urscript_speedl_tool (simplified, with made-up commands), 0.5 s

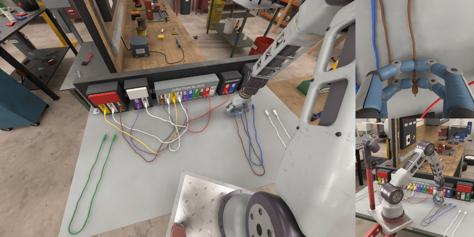R 340 574 444, 0 100 2, -100 0 4, 0, tips 19 -6 130, 18 6 130, -18 10 129, -18 -11 129. Base. Head 16 55. Camera 594, 0 82 57, 100 0 0

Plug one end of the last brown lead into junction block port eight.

speedl(in_tool([-0.006, 0.116, -0.126, 0.29, -0.04, -0.20]), a=5)
rq_move(255)
set_thumb([0.000, 0.000, 0.000])
set_index([0.000, 0.000, 0.000])
set_middle([0.000, 0.000, 0.000])
set_ring([0.000, 0.000, 0.000])
set_base([0.000, 0.000, 0.000])
set_head([0.00, 0.00])
